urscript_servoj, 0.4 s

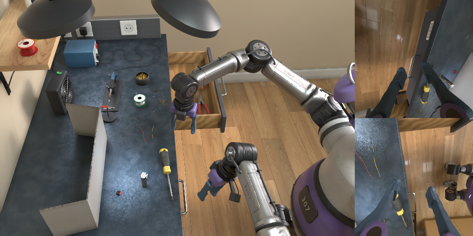R joints 119 37 -113 76 111 -93 -36, 569 -290 209, 0 -5 -100, -94 35 -1, 60. L joints 102 11 -86 92 80 -92 18, 512 -12 193, 38 0 -92, 82 46 33, 36. Torso joints 24. Camera 648 553 1127, -5 -70 -72, -100 7 0
servoj([2.0690, 0.6510, -1.9691, 1.3223, 1.9307, -1.6202, -0.6211]) # right
rq_move(102) # right
servoj([1.7814, 0.1845, -1.4989, 1.6030, 1.3963, -1.6099, 0.3197]) # left
rq_move(163) # left
set_torso([0.024])

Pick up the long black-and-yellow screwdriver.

servoj([1.9836, 0.4292, -1.9101, 1.0448, 1.9203, -1.6472, -0.9591]) # right
servoj([1.7861, 0.2483, -1.5035, 1.6502, 1.3344, -1.5208, 0.0305]) # left
set_torso([0.025])
